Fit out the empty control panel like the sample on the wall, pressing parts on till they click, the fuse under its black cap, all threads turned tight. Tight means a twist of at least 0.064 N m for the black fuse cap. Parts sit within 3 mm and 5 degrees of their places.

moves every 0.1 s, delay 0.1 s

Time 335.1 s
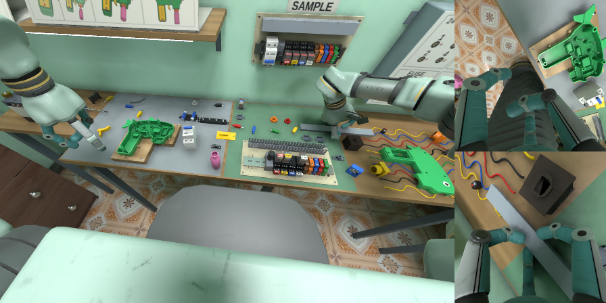C555 R612621360555584500416555499026t500483629i521508633m479507632e614550302 L412587320500600500512500599060t500472606i538478647m463478646e363541271 E507555

R488469498499497502500
R478463496497492503500
R471462492493480507500
R468466488490469510500
R470470486488460512500
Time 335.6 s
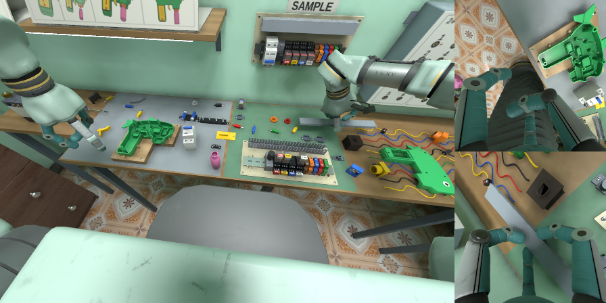C555 R603608359550587503415550483026t500483629i521508633m479507632e615540300 L412587320500600500512500599060t500472606i538478647m463478646e363541271 E507555

R471473486488456512500
R473476486489453512500
R474478487490451511500
R476480487492450510500
R476482488493449509500
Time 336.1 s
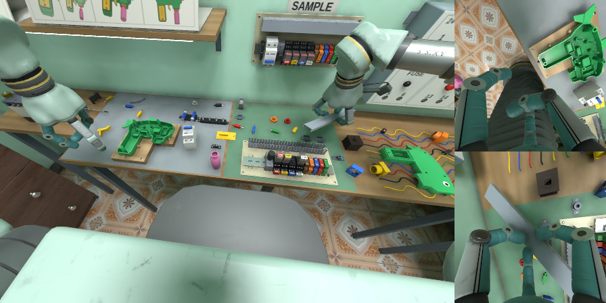C555 R590597353527595515443528423026t500483629i521508633m478507632e622533291 L412587320500600500512500599060t500472606i538478647m463478646e363541271 E507555

R477485488495448509500
R477488488497447509500
R478493488498446509500
R478497488500446510500
R478501488501446510500
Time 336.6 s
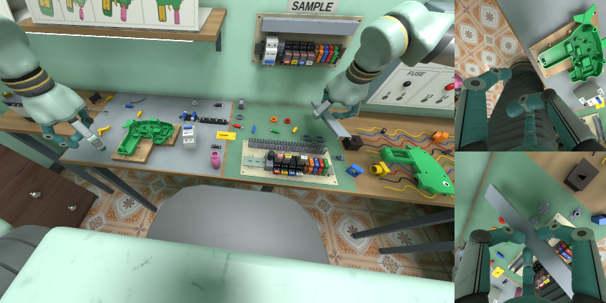C555 R578592348498598519516519403026t500483629i521508633m478507632e628535285 L412587320500600500512500599060t500472606i538478647m463478646e363541271 E507555

R477503489503447511500
R476506489504447511500
R475509489506448512500
R474513488507449513500
R473516488509451514500
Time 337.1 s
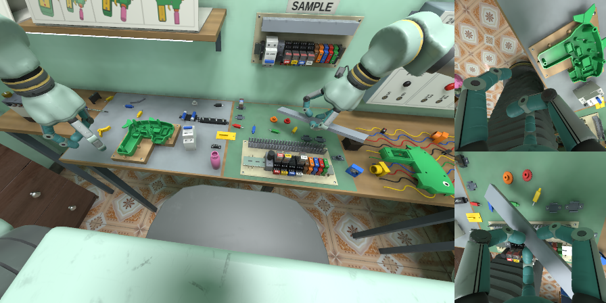C555 R567594344471595512574530439026t500483629i521508633m479507632e630540283 L412587320500600500512500599060t500472606i538478647m463478646e363541271 E507555

R472518488510455515500
R473521488510459515500
R479525490508470512500
R486528493506480508500
R493525496
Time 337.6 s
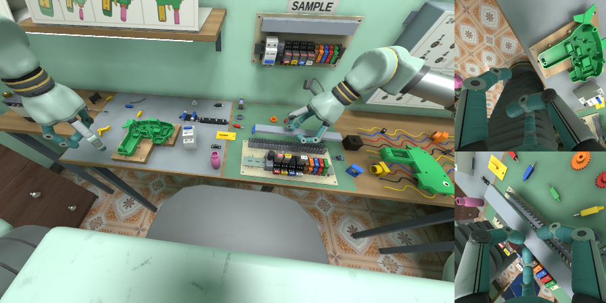C555 R554604338448585496585553504026t500483629i521508633m479507632e630553286 L412587320500600500512500599060t500472606i538478647m463478646e363541271 E507555

R498520498502496502500e498509503
R500511499
hold
hold
hold
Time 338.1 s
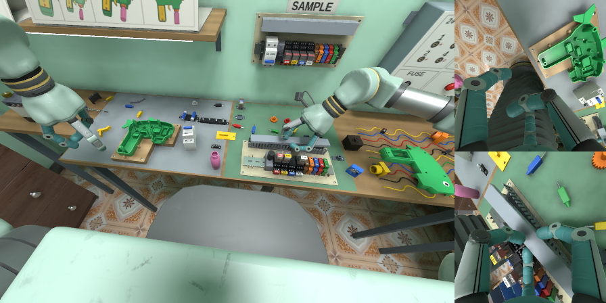C555 R553611338445584495583555510026t500483629i521508633m478507632e629556286 L412587320500600500512500599060t500472606i538478647m463478646e363541271 E507555

R499501500500505496500
R497502501500508493500
R496501500500507494500
R498499500500504497500
hold
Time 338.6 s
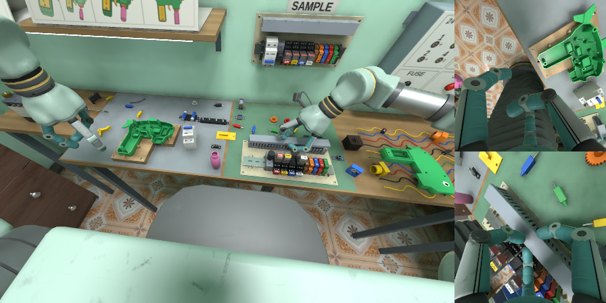C555 R552612338451587499587549504026t500483629i521508633m479507632e629554287 L412587320500600500512500599060t500472606i538478647m463478646e363541271 E507555

hold
hold
R501499498501501501500
R501499497502503502500
hold
R500499498502501502500
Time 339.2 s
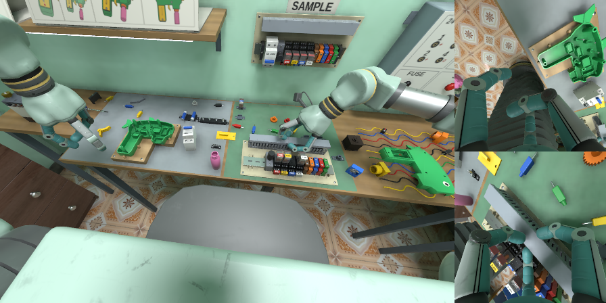C555 R552612338450586501586550502026t500483629i521508633m479507632e630555286 L412587320500600500512500599060t500472606i538478647m463478646e363541271 E507555

R500502499501500501500
R501504499
R501505499
R501504499
R500503499
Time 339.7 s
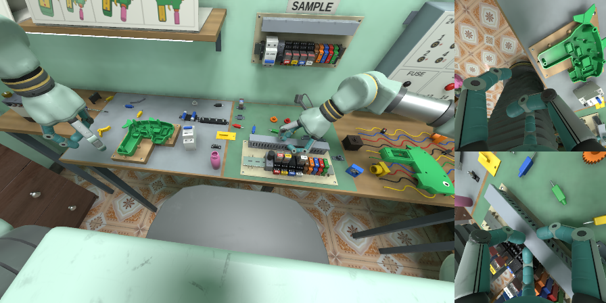C555 R552614338449586502586551502025t500483629i521507633m478507632e630556285 L412587320500600500512500599060t500472606i538478647m463478646e363541271 E507555

R500503499
R500504499
R500504499
hold
hold
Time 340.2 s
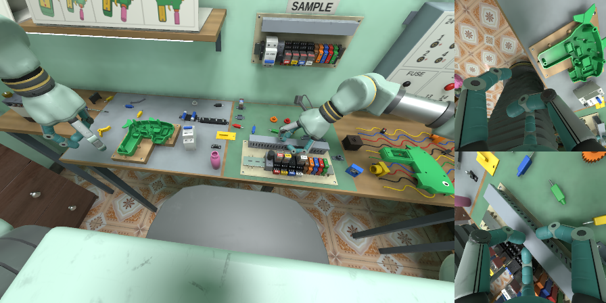C555 R552614338449586502586551502025t500483629i521506632m478505631e630556286 L412587320500600500512500599060t500472606i538478647m463478646e363541271 E507555

hold
R500498498
R500494498
R500493498
R500494499
hold
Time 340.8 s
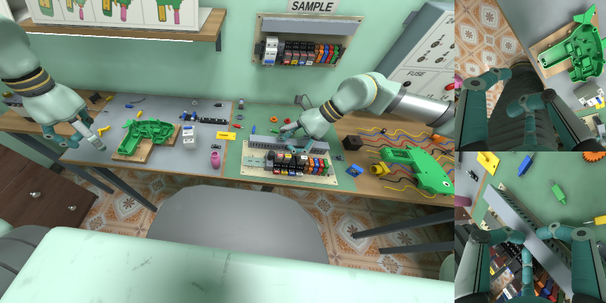C555 R552613338449586502586551502025t500483629i521507632m478506632e630556285 L412587320500600500512500599060t500472606i538478647m463478646e363540271 E507555

hold
hold
R500499500500500499500
R500500500
R500501499501499499500
R500502499
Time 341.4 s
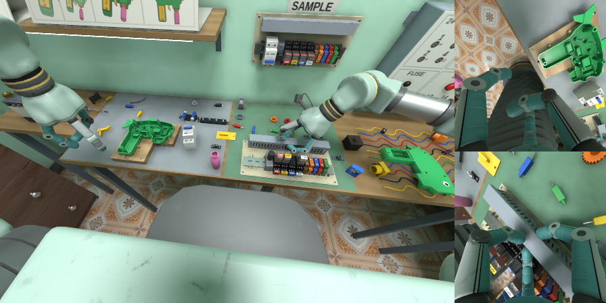C555 R552613338449586502586550502025t500483629i521507632m478506632e630555286 L412587320500600500512500599060t500472606i538478647m463478646e363541271 E507555

R500503498
R500503499
R500502499
R500501499
hold
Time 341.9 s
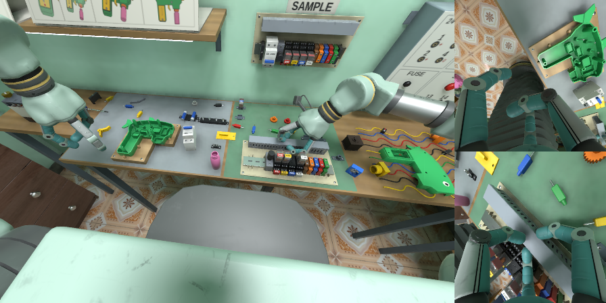C555 R552615338450586502586550503025t500483629i521507632m478506632e630556286 L412587320500600500512500599060t500472606i538478647m463478646e363541271 E507555

hold
hold
R501494499
R501489499
hold
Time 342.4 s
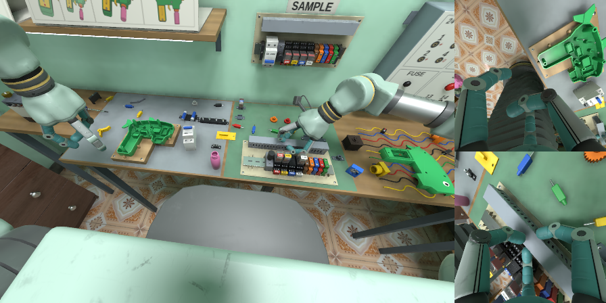C555 R552614338450586502586550503025t500483629i521507632m478506632e630556286 L412587320500600500512500599060t500472606i538478647m463478646e363541271 E507555

R500494499
hold
hold
hold
R500500499499500500500
R500501498
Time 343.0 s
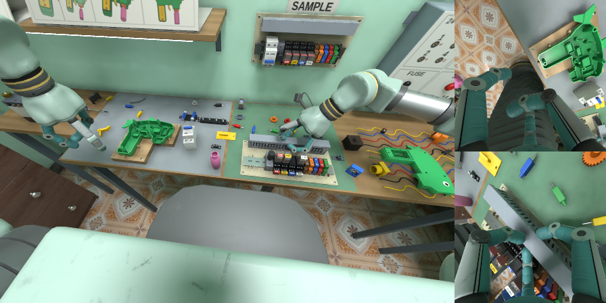C555 R552612338450586502586550503025t500483629i521507632m478506632e630555286 L412587320500600500512500599060t500472606i538478647m463478646e363541271 E507555

R500503498
R501505499
R501505499
R501504499
R500502499
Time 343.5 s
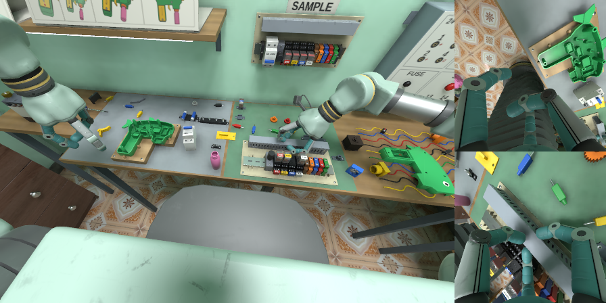C555 R552615338450586501586550503025t500483629i521507632m478506632e630556286 L412587320500600500512500599060t500472606i538478647m463478646e363541271 E507555

R500501499
hold
hold
hold
R500501499
R500503499
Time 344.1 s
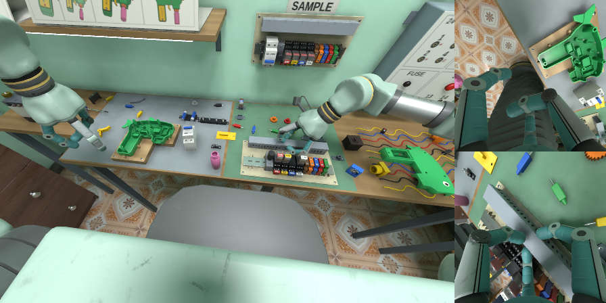C555 R552615338450586501586550503025t500483629i521507632m478506632e630557286 L412587320500600500512500599060t500472606i538478647m463478646e363541271 E507555

R501505499
R501506499
R501508499
R500509499
R500511498
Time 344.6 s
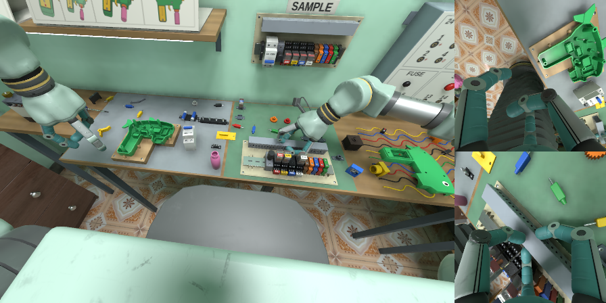C555 R552617339450586502586550503025t500483629i521505631m478504630e630558286 L412587320500600500512500599060t500472606i538478647m463478646e363541271 E507555

R500512498
R500514498
R500515498
R500498499i490500497
hold
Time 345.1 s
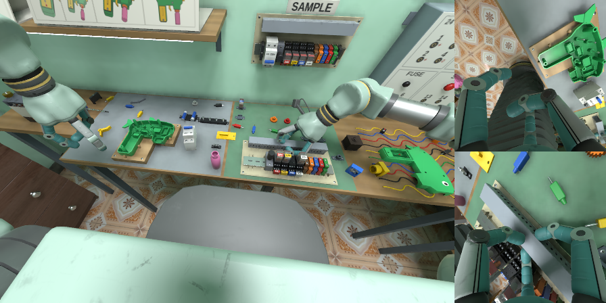C554 R552618339449586502586551503024t500482627i520505630m479504629e630558287 L412587320500600500512500599060t500472606i538478647m463478646e363541272 E507555

hold
R500500499i490499495
hold
hold
Ri494499498m506500498
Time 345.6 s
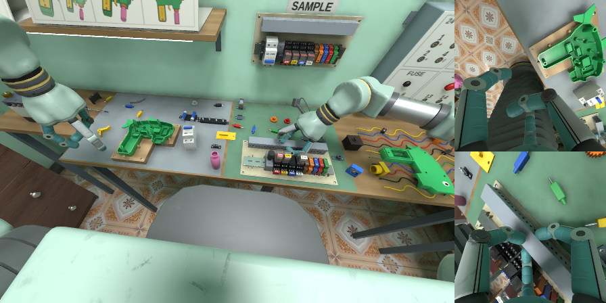C555 R552617338450586501586550503024t500483629i520506632m478505631e629558286 L412587320500600500512500599060t500472606i538478647m463478646e363541271 E507555

R500500498i499500500m501500500
Rt500498500i501501500m499501500
Rt500497500i502502500m498502500
Rt500496500i503503500m497502500
Rt500492501i506505500m494506500
Rt500491502i505506500m493508501
Rt500493503i503505501m493509502
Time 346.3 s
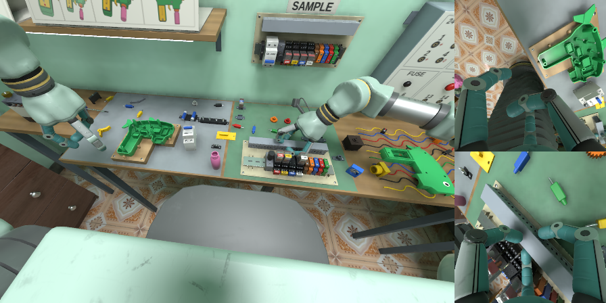C555 R552617338450587501587550503036t500475630i526511632m476507630e629558286 L412587320500600500512500599060t500472606i538478647m463478646e363541271 E507555

Rt500496503i501504501m493510503
Rt500498502i500502501m493510503
Rm493511503
Rt500499500m493512503
hold
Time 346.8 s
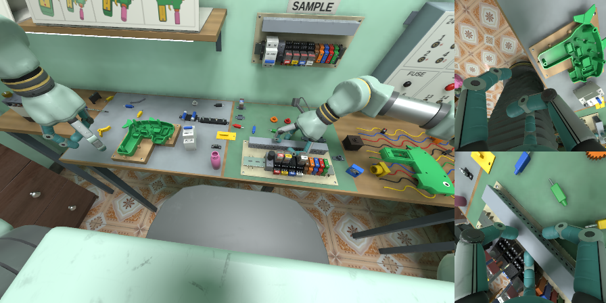C555 R552617338450587501587550503043t500470633i526514633m475513631e629557286 L412587320500600500512500599060t500472606i538478647m463478646e363541271 E507555

Rm493511503
hold
Rm492509503
E493500
Rm492508503 E472500
Rm491508503 E443500
E422500
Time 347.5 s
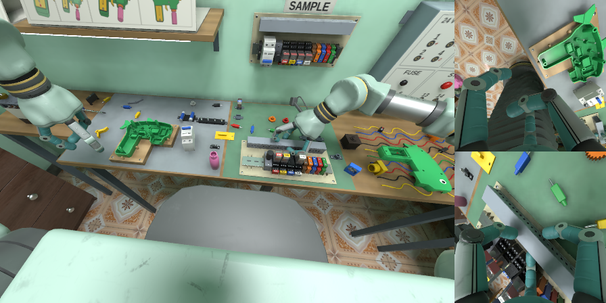C555 R546617341450587498586550507044t500470633i526514633m475516632e626557293 L407587315500600500506500600060t500472606i538478647m463478646e361541263 E504555

Rm491507503 E420500
E441500
hold
hold
Rm491507503
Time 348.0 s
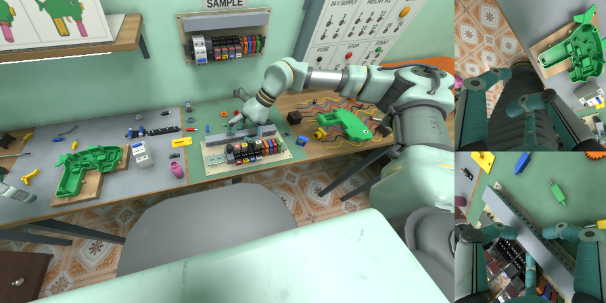C555 R510617350453587483580550534044t500470633i526514633m474516633e601557329 L386587281500600500475500597060t500472606i538478647m463478646e359541217 E485555

Rm491506503
hold
hold
R504491498500501500500
R508481500499502499500
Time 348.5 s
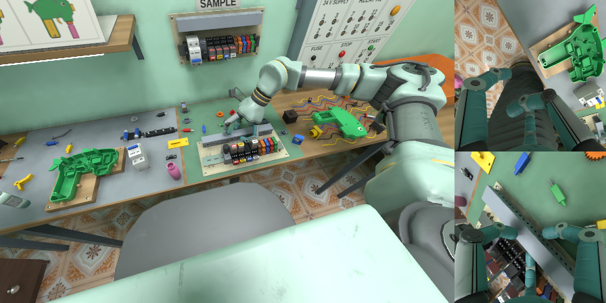C555 R509617350453587482579550535044t500470633i526514633m474516633e600557330 L386587280500600500474500596060t500472606i538478647m463478646e359541216 E485555

R522472508496508496500
R537471516494515493500m502497499
R552475517492522490500m507494497
R560481511491527488500
R563487505490531487500m505496498
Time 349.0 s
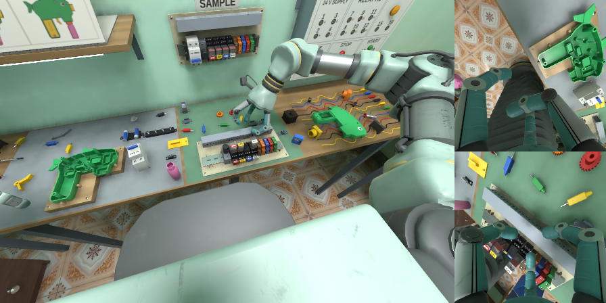C555 R523606355459590484589544515047t500470633i526514633m471517634e608550325 L386587280500600500474500596060t500472606i538478647m463478646e359541216 E485555

R563491502490534487500
R561494502490536487500
R559497502489538487500
R557499502490539487500
R556500502490540487500
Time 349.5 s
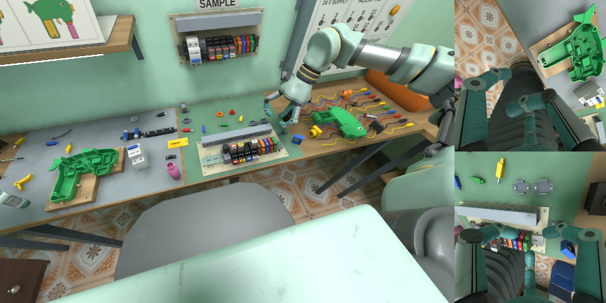C555 R551603357469595489588523458044t500470633i526514633m474515633e620547313 L386587280500600500474500596060t500472606i538478647m463478646e359541216 E485555

R555500502492541488500e516497481
R554499501493541488500e515497481
R554499501494542488500
R554499501495543488500
R553499502496543489500
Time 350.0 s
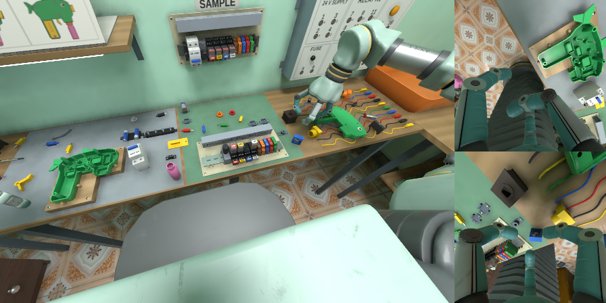C555 R576604358482598493546502411044t500470633i526514633m474515633e628547304 L386587280500600500474500596060t500472606i538478647m463478646e358541216 E485555

R553500502497543489500
R554500502498543489500
R555500501499543489500
R555499501501542490500
R555499501502542491500
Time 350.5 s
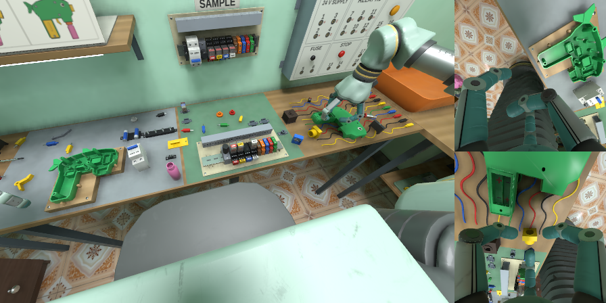C555 R600604359495600497480496402044t500470633i526514633m474515633e633549296 L386587280500600500474500596060t500472606i538478647m463478646e358541216 E485555

R556499502503542491500
R557500502503541492500
R560500502504539492500
R561500502505537493500
R561500502505534494500
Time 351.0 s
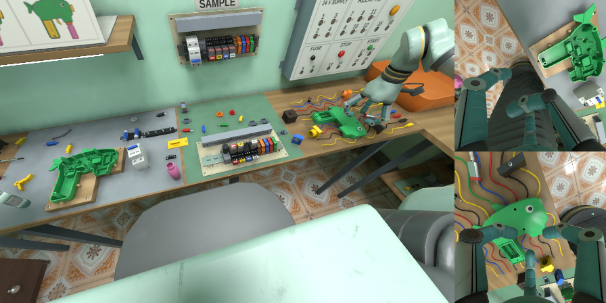C555 R627605361507600501425506434044t500470633i526514633m474515633e636551290 L386587280500600500474500596060t500472606i538478647m463478646e358540216 E485555

R558500501505530494500
R550501501505525495500
R541503501504520496500
R528506501503513497500
R517507501502507498500
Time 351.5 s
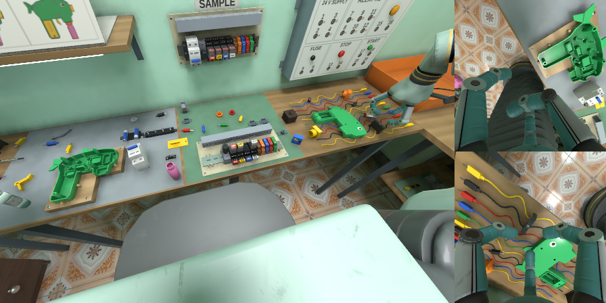C555 R650606362515599503406515471044t500470633i526514633m474515633e636552290 L386587280500600500474500596060t500472606i538478647m463478646e358540216 E485555

R508505500501503499500
hold
hold
hold
hold
hold
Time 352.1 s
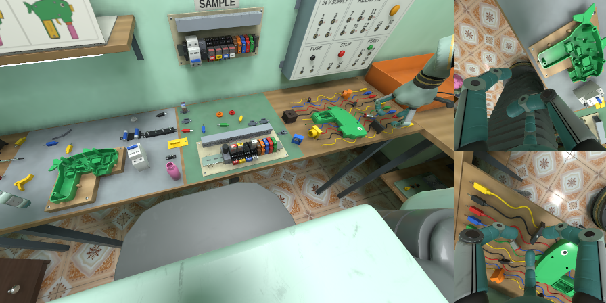C555 R653608362516599504405517475044t500470633i526514633m474515633e636553290 L386587280500600500474500596060t500472606i538478647m463478646e358540216 E485555

R499498499
R498497499
hold
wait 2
Ri494497504m506497504
Ri500501505m500501505
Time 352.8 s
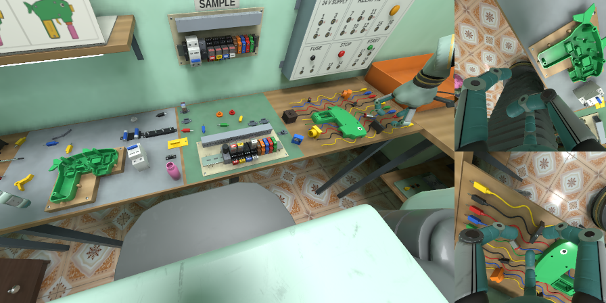C555 R653608362516599504405517475044t500470633i526514633m474515633e636552290 L386587280500600500474500596060t500472606i538478647m463478646e358540216 E485555

Ri502502505m498502505
Ri506504505m493504505
Ri506504505m493503505
Ri506503505m494503505
Ri506503504m494503504
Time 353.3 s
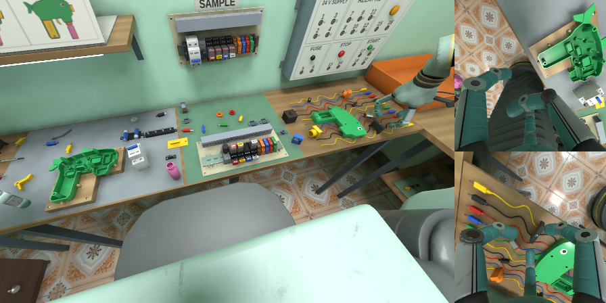C555 R653608362516599504405517475052t500470633i531518642m468518642e636552290 L386587280500600500474500596060t500472606i538478647m463478646e358540216 E485555

Ri506504504m494504504
Ri506504503m494504503
hold
Rm498501501
hold
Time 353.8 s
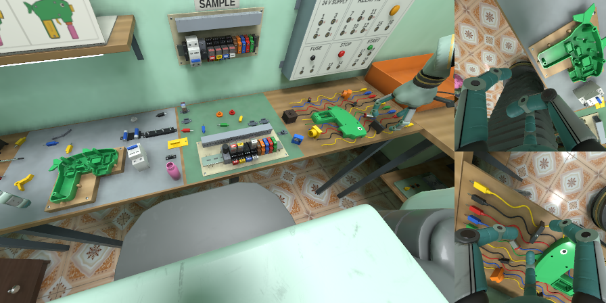C555 R653608362516599504405517475063t500470633i538522646m461522646e636552290 L386587280500600500474500596060t500472606i538478647m463478646e358540216 E485555

hold
Rt500498504
Rt500504509
Rt500506509
Rt500512504
Rt500523491
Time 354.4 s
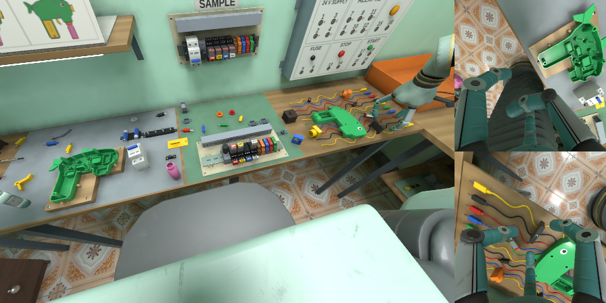C555 R653608362516599504405517475061t500474642i539523646m461522646e636552290 L386587280500600500474500596060t500472606i538478647m463478646e358540216 E485555

Rt500524489
Rt500522488
Rt500518490
Rt500517490
Rt500516489
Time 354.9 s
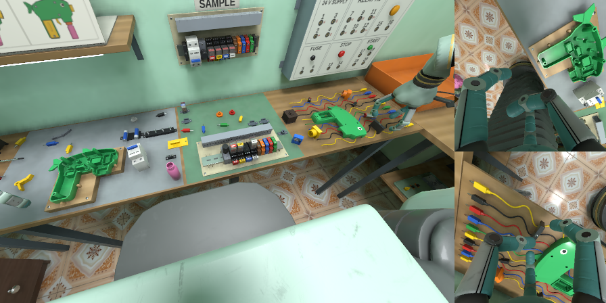C555 R653608362516599504405517475048t500506627i539523646m461522646e636552290 L386587280500600500474500596060t500472606i538478647m463478646e358540216 E485555

Rt500515488
Rt500513484
hold
Rt500503491
Rt500500495
